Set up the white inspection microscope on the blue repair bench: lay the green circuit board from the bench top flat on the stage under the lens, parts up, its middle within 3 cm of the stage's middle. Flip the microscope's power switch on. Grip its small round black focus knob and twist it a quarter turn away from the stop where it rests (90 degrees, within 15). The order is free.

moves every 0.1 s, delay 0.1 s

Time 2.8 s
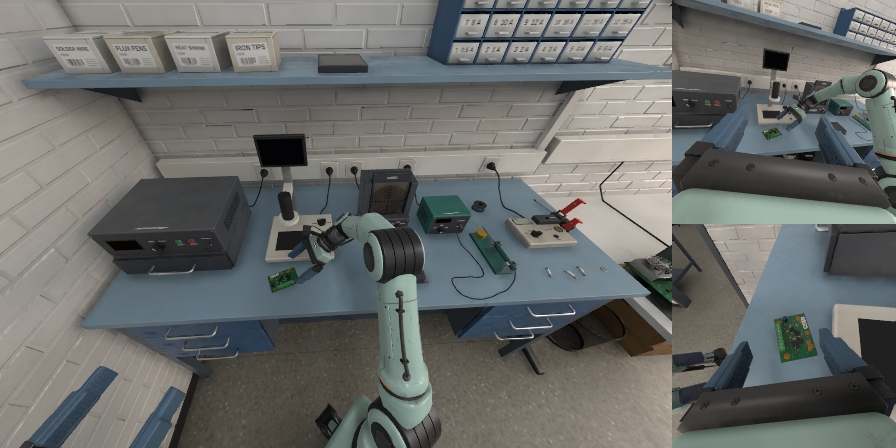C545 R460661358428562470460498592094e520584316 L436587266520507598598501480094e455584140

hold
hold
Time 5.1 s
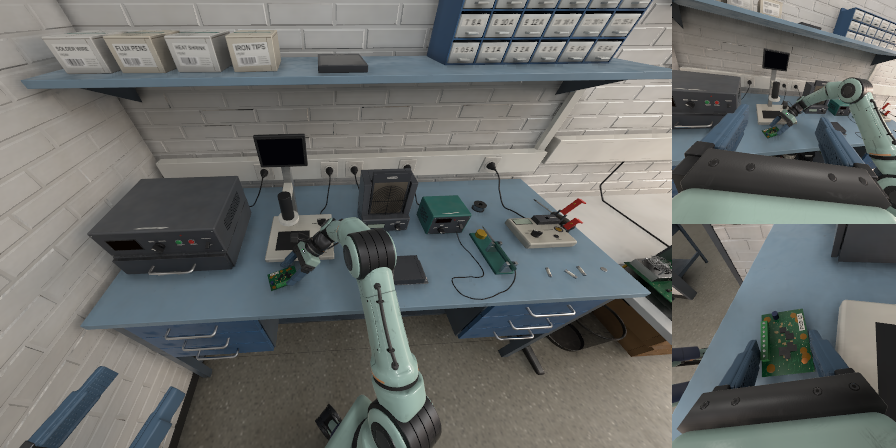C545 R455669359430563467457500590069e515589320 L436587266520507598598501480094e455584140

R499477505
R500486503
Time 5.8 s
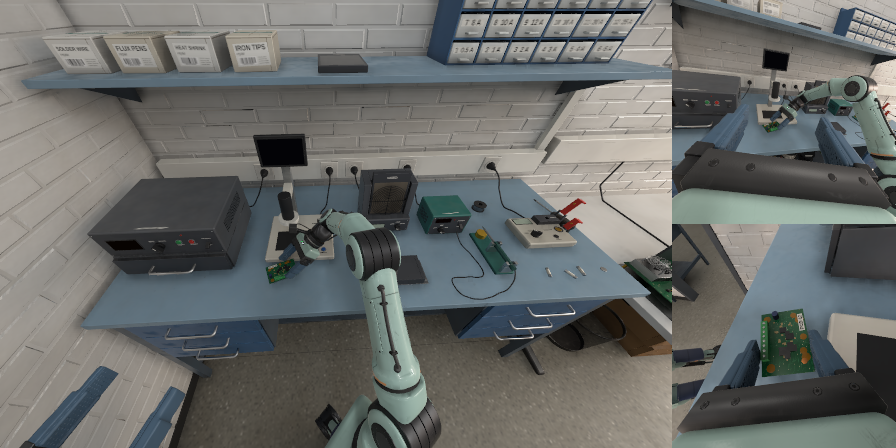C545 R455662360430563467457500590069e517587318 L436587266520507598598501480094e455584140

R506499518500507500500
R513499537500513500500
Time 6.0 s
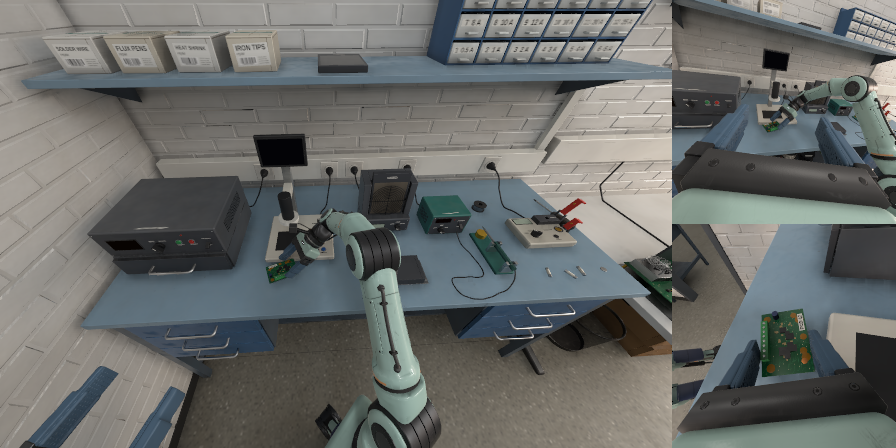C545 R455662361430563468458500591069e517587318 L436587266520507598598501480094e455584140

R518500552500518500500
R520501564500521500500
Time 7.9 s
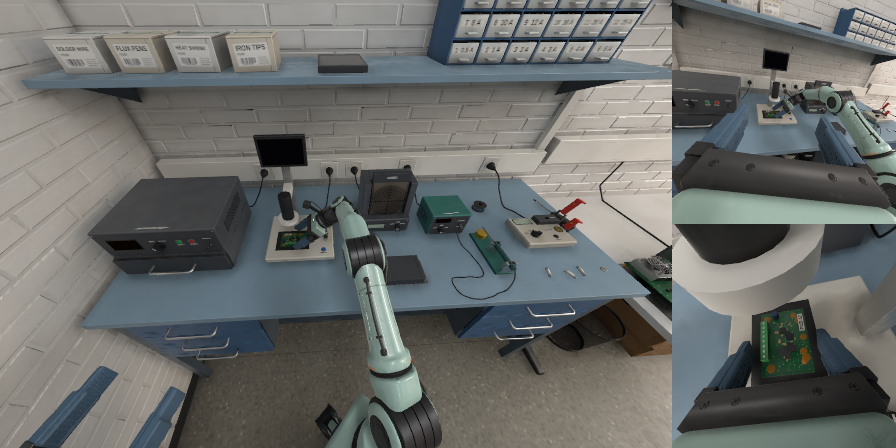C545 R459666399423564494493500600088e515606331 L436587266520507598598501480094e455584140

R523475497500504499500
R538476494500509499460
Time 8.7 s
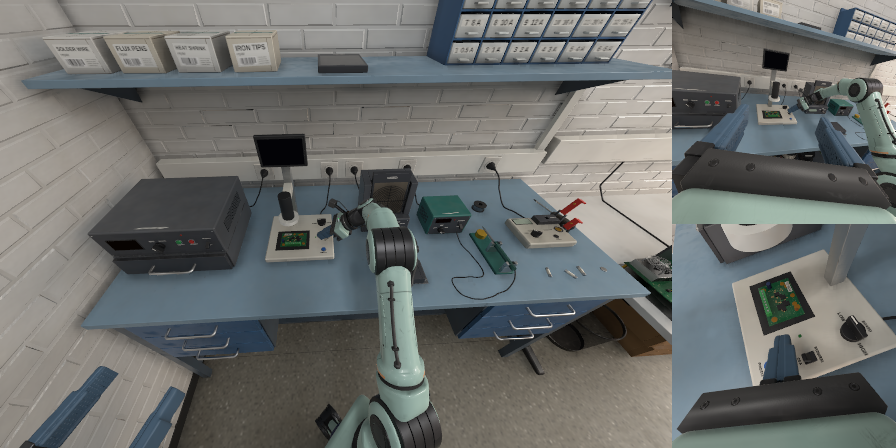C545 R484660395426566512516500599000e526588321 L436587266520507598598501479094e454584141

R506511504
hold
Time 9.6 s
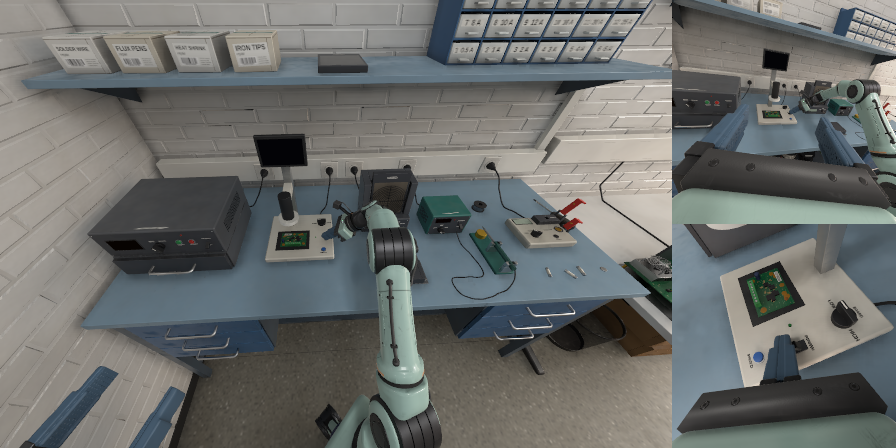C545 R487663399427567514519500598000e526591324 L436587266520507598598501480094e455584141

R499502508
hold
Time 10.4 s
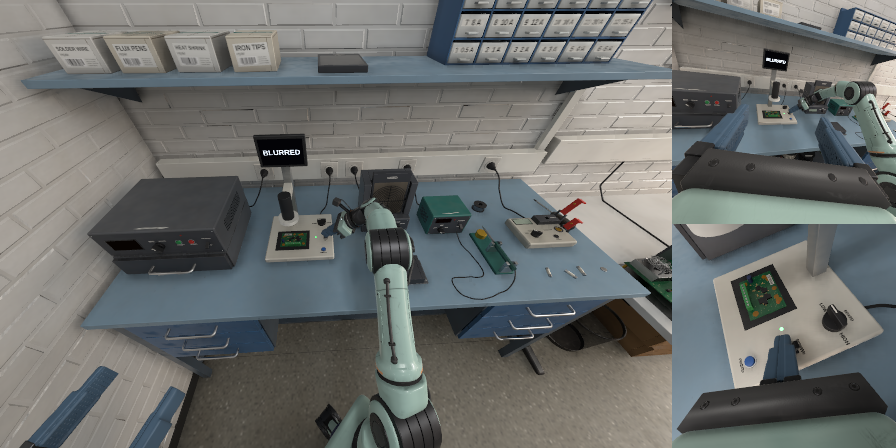C545 R487662401429568515520499598000e526591323 L436587266520507598598501480094e455584140

R494481523506501484536
R490487542507503481500
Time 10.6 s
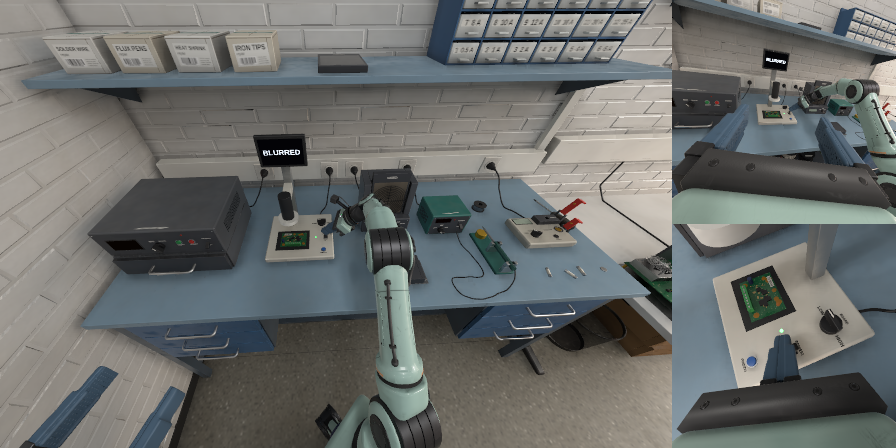C545 R486659402432571517519496598000e525590323 L436587266520507598598501480094e455584141

R487495555507505480500
R487506554507503481500
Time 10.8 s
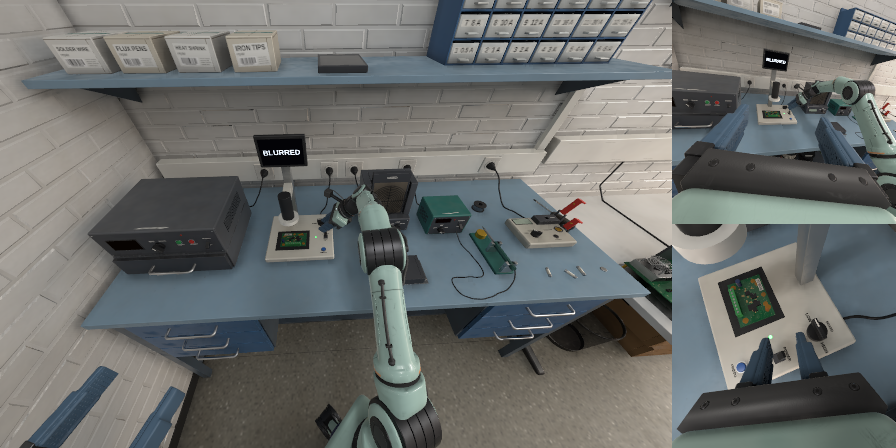C545 R484657411443579522521488597036e520594325 L436587266520507598598501480094e455584140

R489515544506499484500
R493521527505495488500
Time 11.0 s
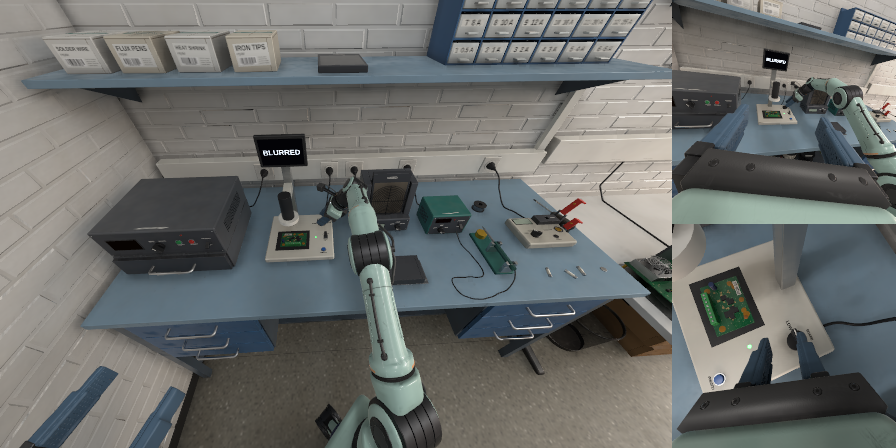C545 R483658418449583524520484597036e518599328 L436587266520507598598501480094e455584140

R497521513503493493500
R499515504
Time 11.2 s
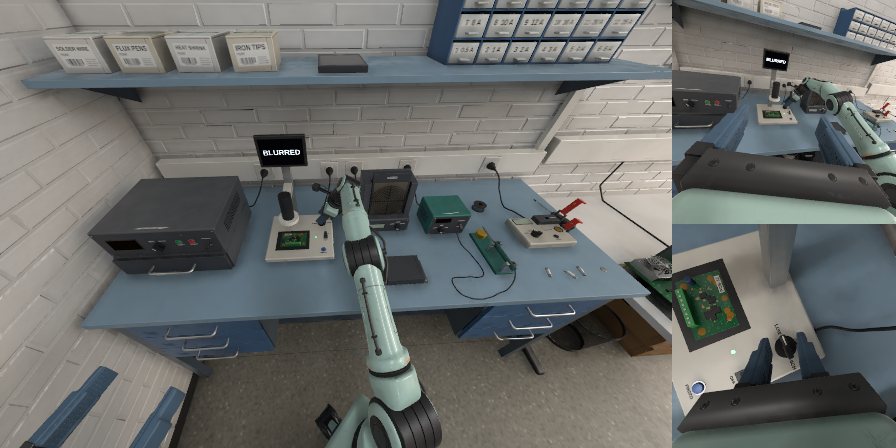C545 R482661422454585525516481597036e515608332 L436587266520507598598501480094e455584140

R500508501501497499500
hold
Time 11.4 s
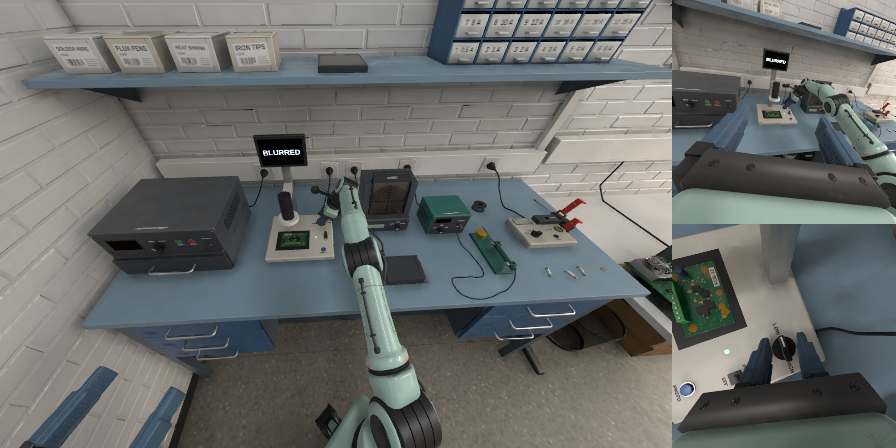C545 R481664422455586524513480597036e515611334 L436587266520507598598501480094e455584140

hold
hold
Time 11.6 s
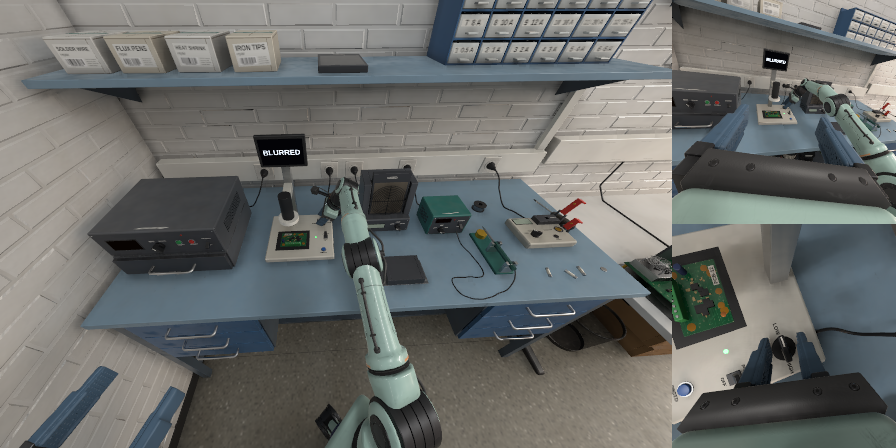C545 R481664423455586524512479597036e515612334 L436587266520507598598501480094e455584140

hold
R500500500500500500464
R499500500500501500500
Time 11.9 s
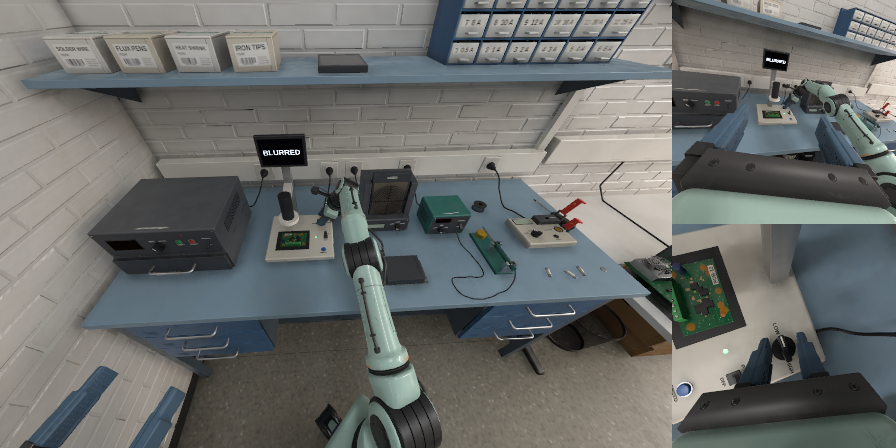C545 R481664423455586524512479597036e515612334 L436587266520507598598501480094e455584140

R499500500500507501500
R499500501500514503500
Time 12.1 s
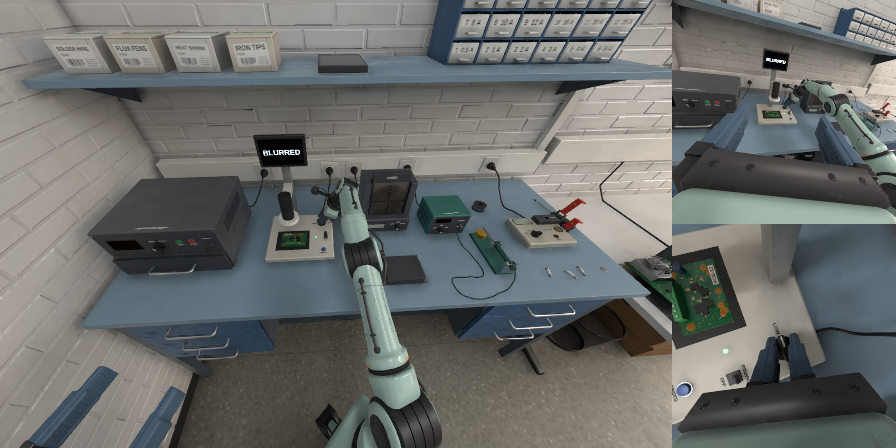C545 R482664422455586524513479597011e515611334 L436587266520507598598501480094e455584140

R499500501499520504500
R499500501499523505500e488476485
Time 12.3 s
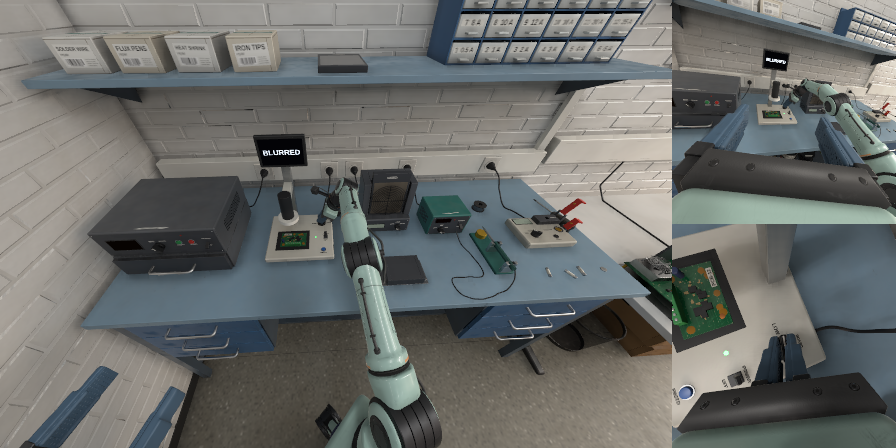C545 R481664423456585527521480596011e514607332 L436587266520507598598501480094e455584140

R499500502499524505500
R499500502499525506500
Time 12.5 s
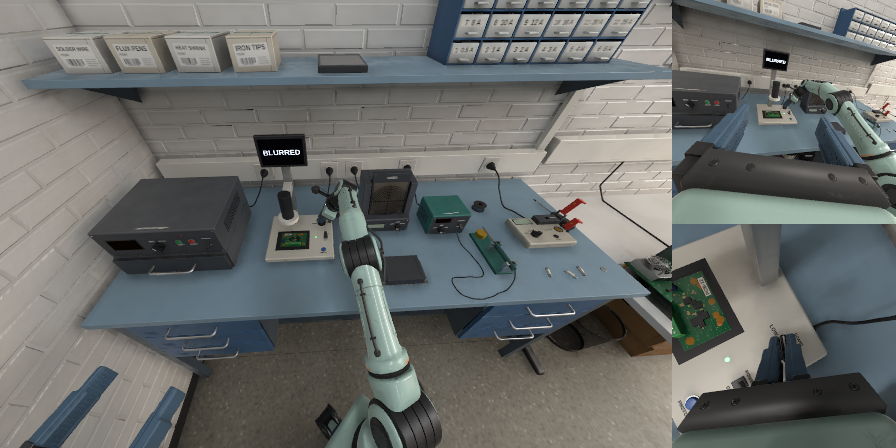C545 R482664423457585531530481594011e513606331 L436587266520507598598501480094e455584140

R499500502500525506500
R499500502500525506500
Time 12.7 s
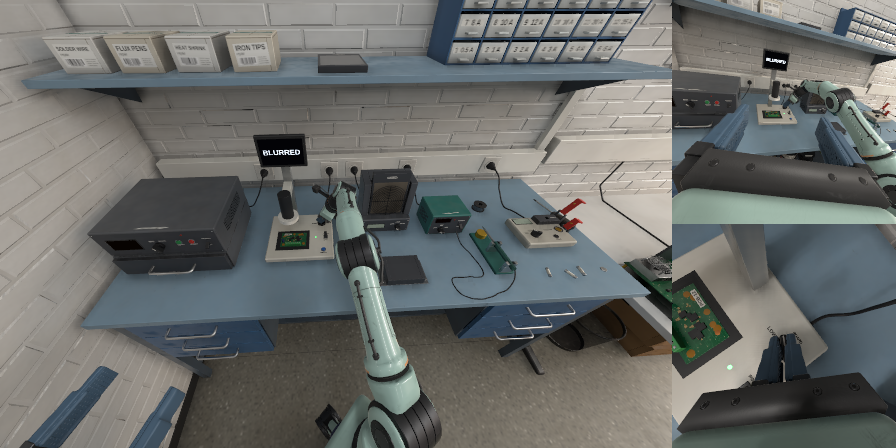C545 R482664423459584535543483589010e511603328 L436587266520507598598501480094e455584141

R499500502500524506500
R500501502499524506500
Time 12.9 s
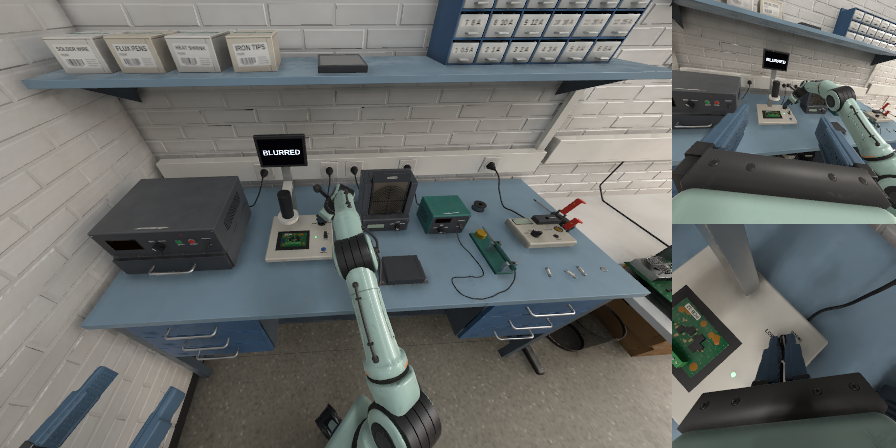C545 R482663423463583541558486580010e508599325 L436587266520507598598501480094e455584141

R500501502499525506500
R500501502499525506500
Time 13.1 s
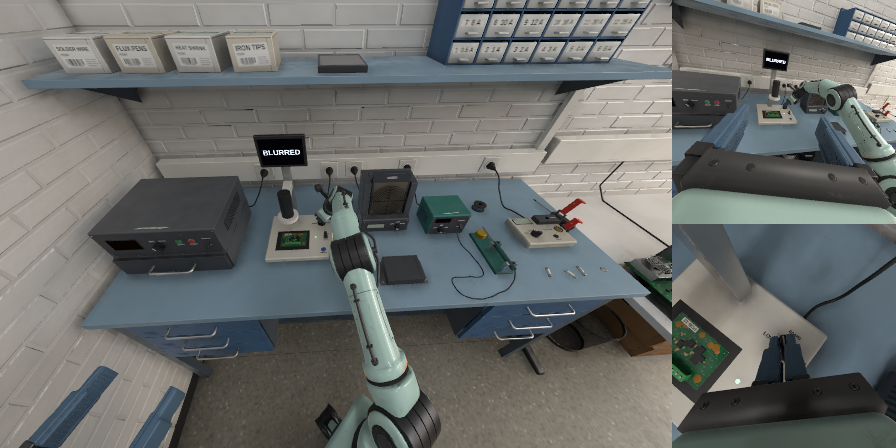C545 R482663424465583544566488574010e508598325 L436587266520507598598501480094e455584141

R500501502500525506500
R500501502500525506500
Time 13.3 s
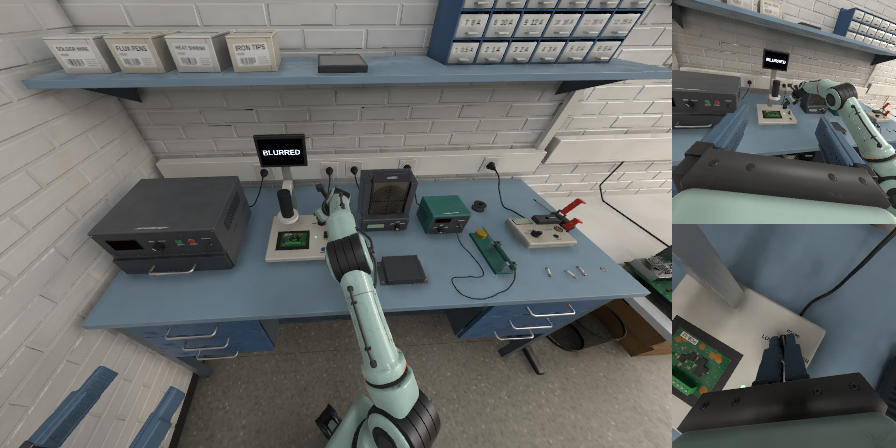C545 R482663424470582549578492562009e504597322 L436587266520507598598501480094e455584141

R500501502500525506500
R501501502499525505500
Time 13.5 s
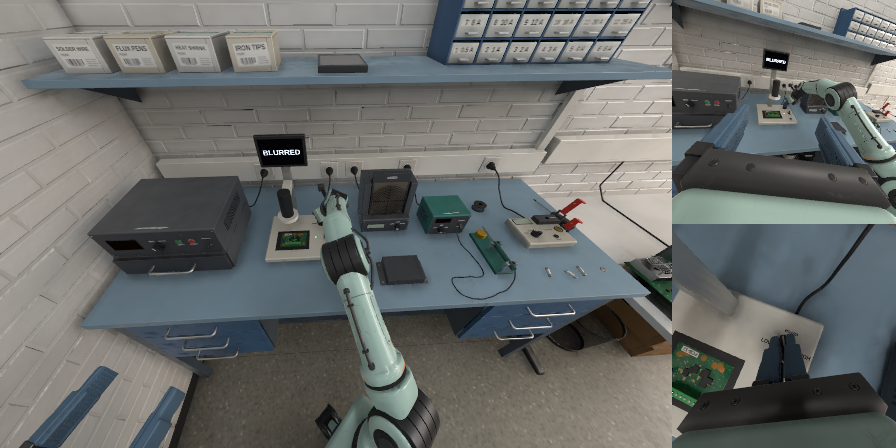C545 R482663424473582551584494554009e503596322 L436587266520507598598501480094e455584141

R501502502499525505500
R501502502499525505500
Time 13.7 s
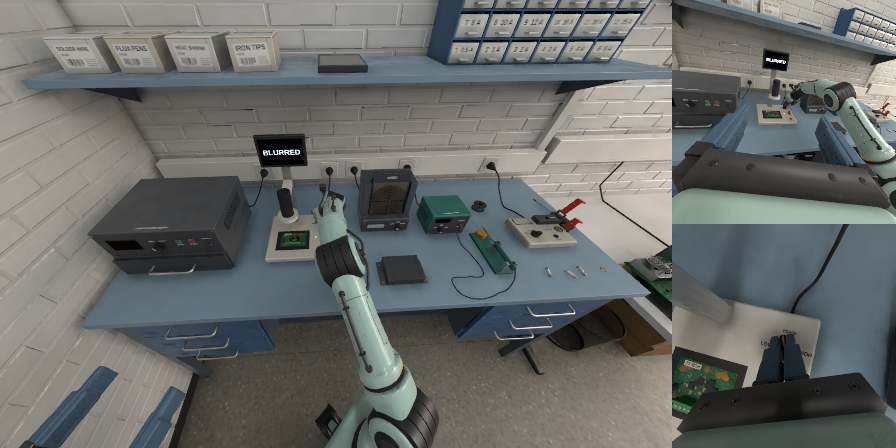C545 R482663424479581554592498539009e499597320 L436587266520507598598501480094e455584141

R501502502499525506500
R501502502499524506500
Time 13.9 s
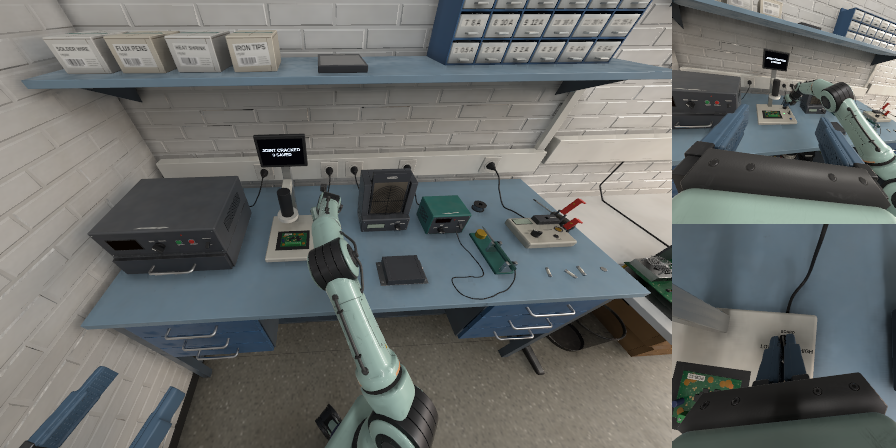C545 R483663424484581556596499529009e497597319 L436587266520507598598501480094e455584141

R501501502499518505500
R501501502500511504500
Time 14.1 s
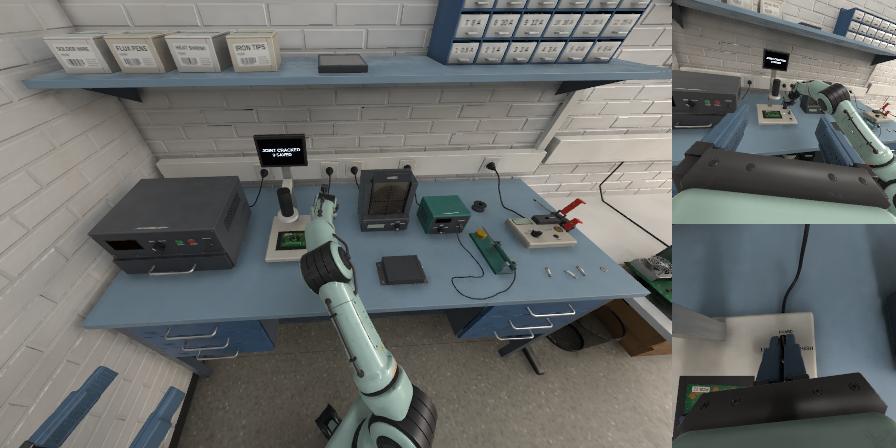C545 R483663424491581557599502513009e492599317 L436587266520507598598501480094e455584141

hold
hold
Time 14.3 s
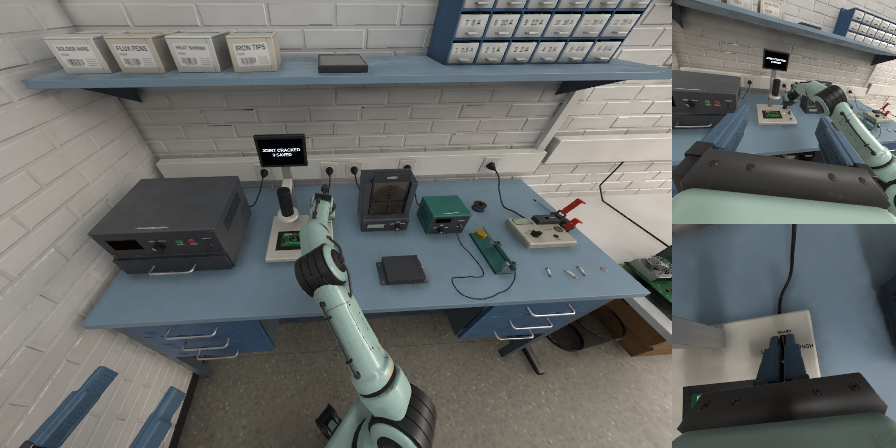C545 R483663424493581558600503508009e491600317 L436587266520507598598501480094e455584141

hold
R500500500500500500500
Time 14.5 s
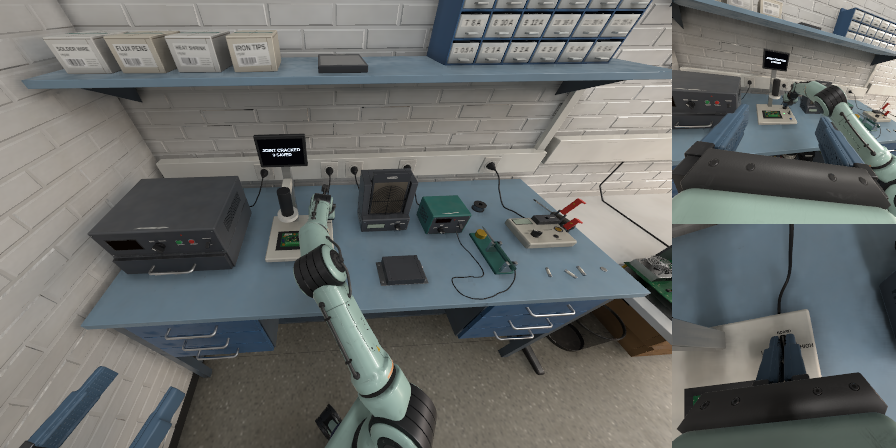C545 R483663424493581558600503507009e491600317 L436587266520507598598501480094e455584141

hold
hold
hold
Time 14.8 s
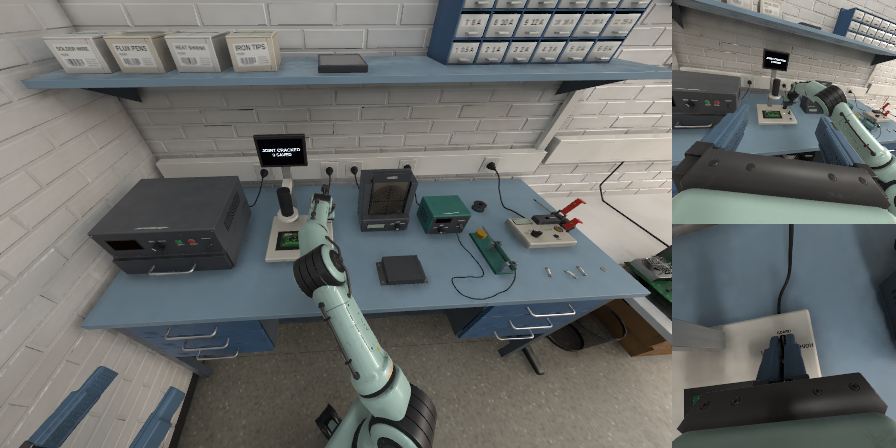C545 R483663424494581558600503507009e491600317 L436587266520507598598501480094e455584140

R500500501500500501527
hold
hold
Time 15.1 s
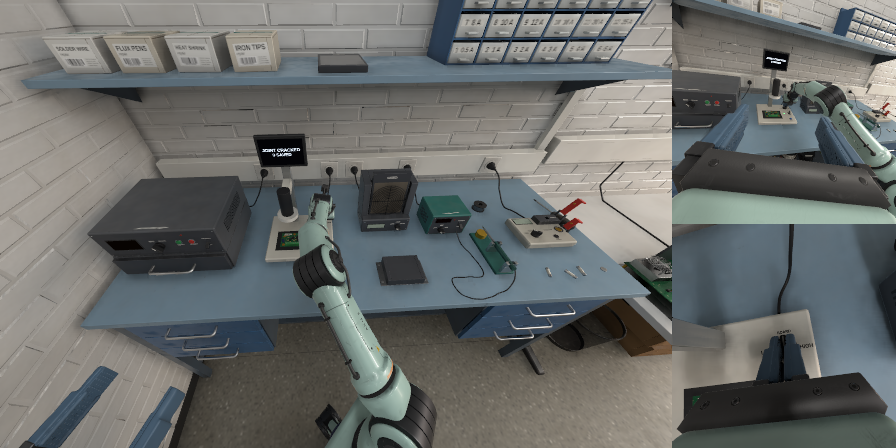C545 R483663424494581558600503507021e491600317 L436587266520507598598501480094e455584140

R500500500500500500500
hold
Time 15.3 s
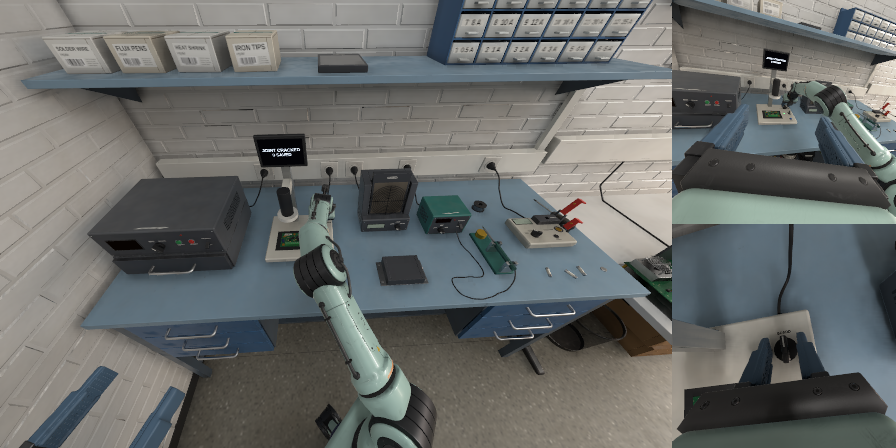C545 R483663424493581558600504507036e491600317 L436587266520507598598501480094e455584140

R501494498500500501500
R502486497500500502540
R506473488503496502540
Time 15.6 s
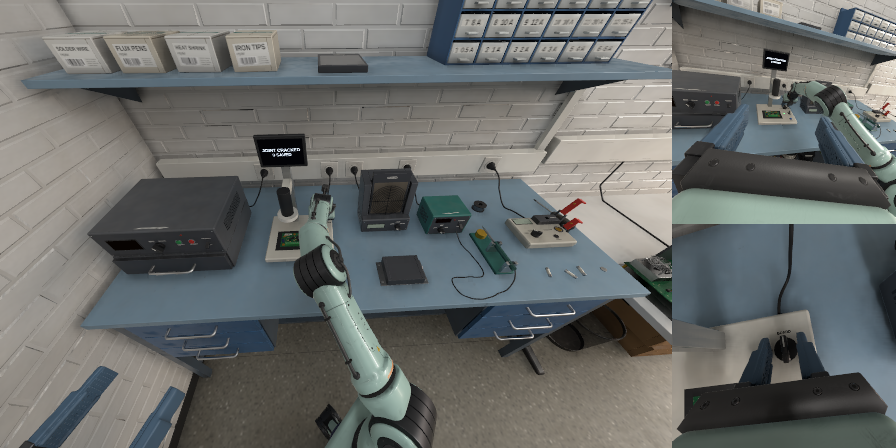C545 R483663424493581558600504507036e491599316 L436587266520507598598501480094e455584140

R510464477506491501540
R515462466510486501518
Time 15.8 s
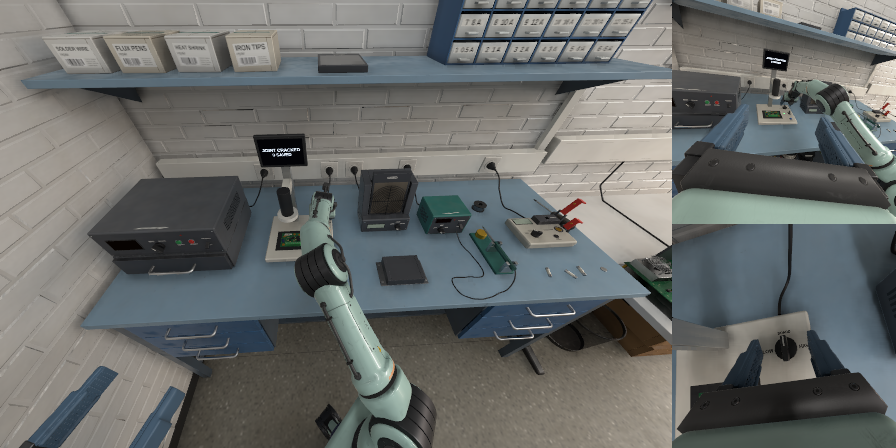C545 R484658422491580559599505509087e494593313 L436587266520507598598501480094e455584140

R517466459513482501500
R518473456514480501500
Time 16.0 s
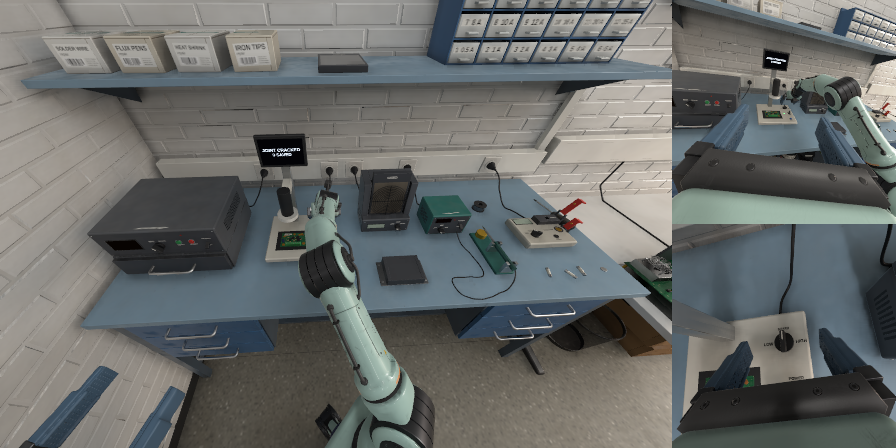C545 R486653419487578562599505514094e497588310 L436587266520507598598501479094e455584140

R517476455514480500500
R513481461511482500500
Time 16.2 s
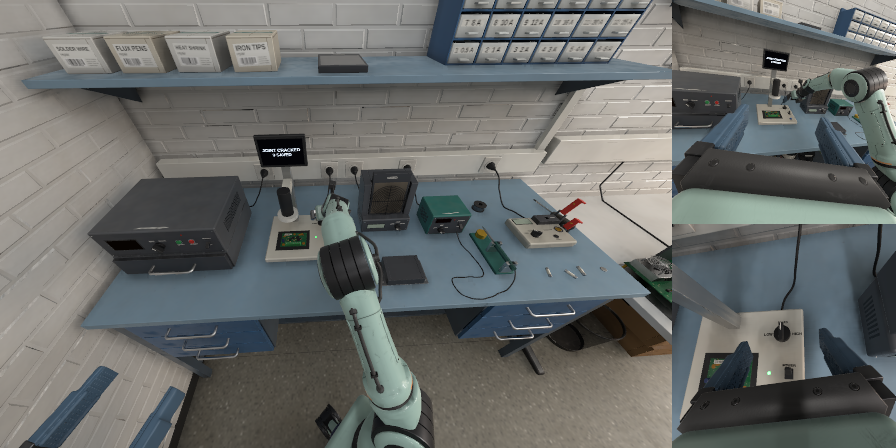C545 R489648412480573566597504525094e508577304 L436587266520507598598501479094e455584141

R509486470509486500500
R505492482505491500500
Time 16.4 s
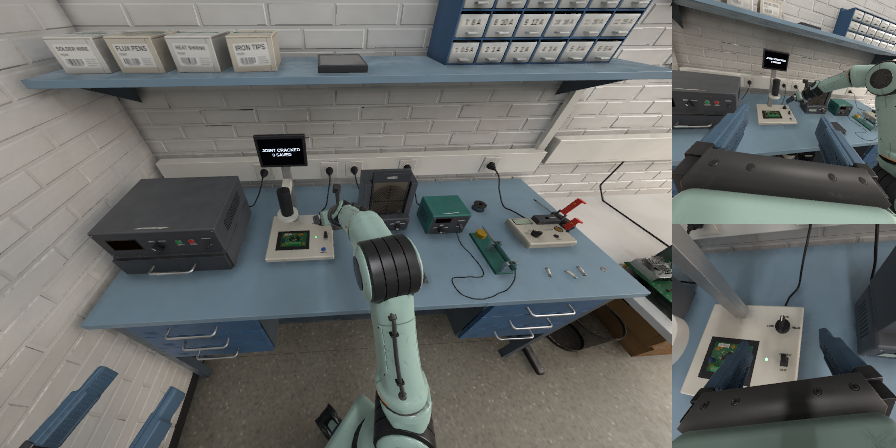C545 R491644405473567569594502535094e522571299 L436587266520507598598501479094e454584140

hold
R501499497
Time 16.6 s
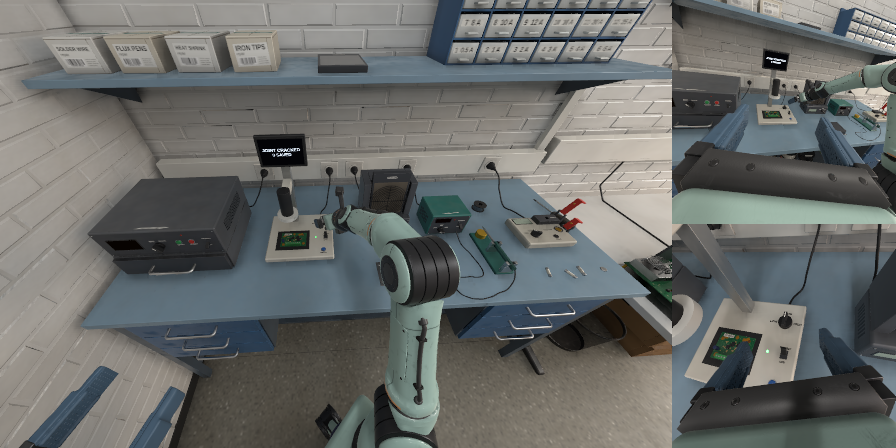C545 R492643401468565569591500541094e530569297 L436587266520507598598501479094e454584141

hold
hold
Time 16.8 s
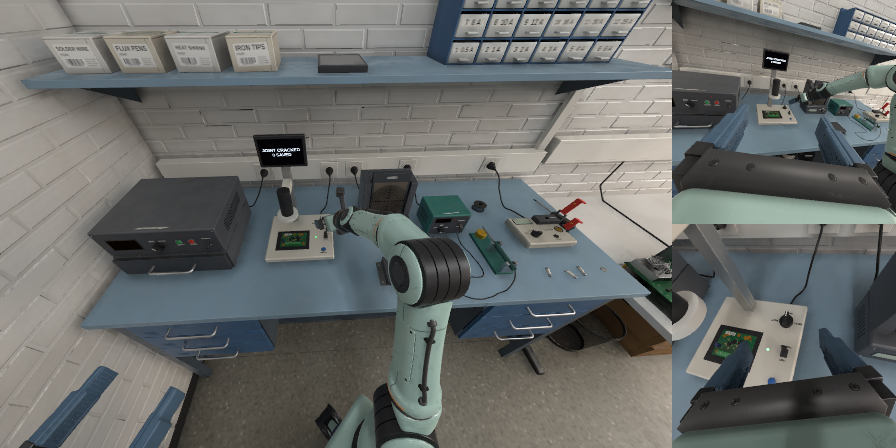C545 R493642400467564569590500543094e532569297 L436587266520507598598501479094e455584140

hold
hold
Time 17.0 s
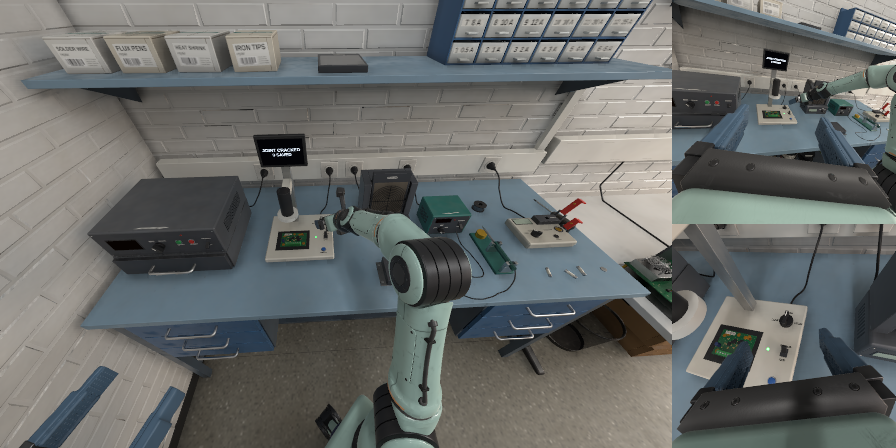C545 R493642400467564569590500543094e532569297 L436587266520507598598501480094e455584140

hold
hold
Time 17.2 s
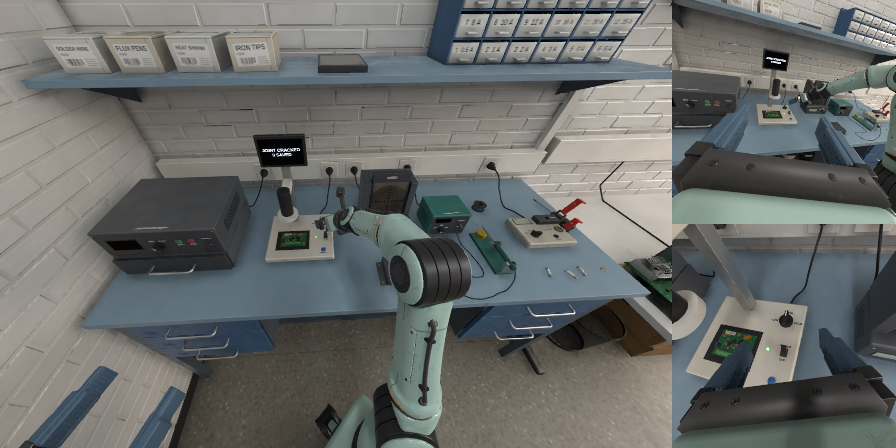C545 R493642400467564569590500543094e532569297 L436587266520507598598501480094e455584140

hold
hold
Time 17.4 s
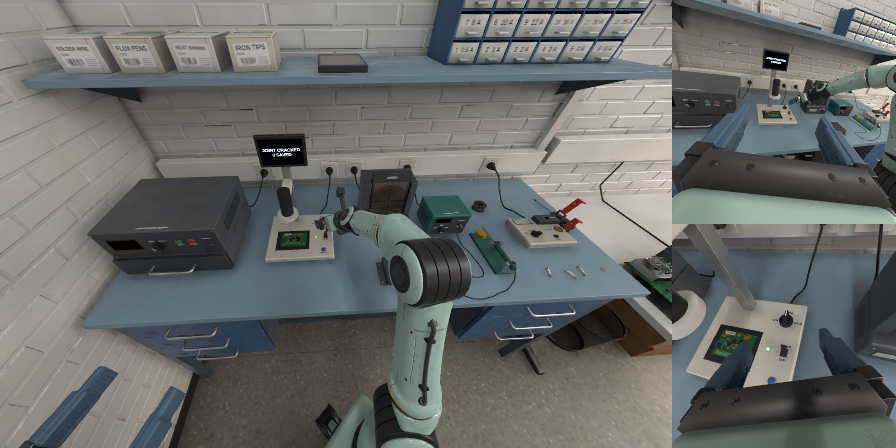C545 R493642400467564569590500543094e532569297 L436587266520507598598501480094e455584140

hold
hold
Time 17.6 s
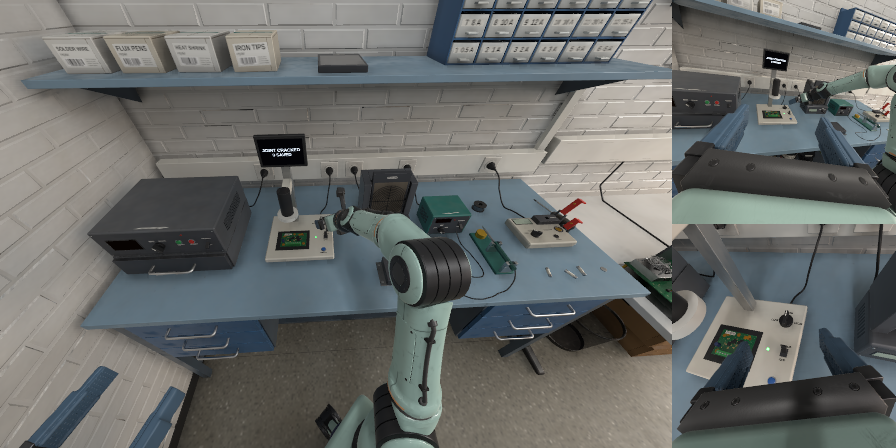C545 R493642400467564569590500543094e532569297 L436587266520507598598501480094e455584140

done
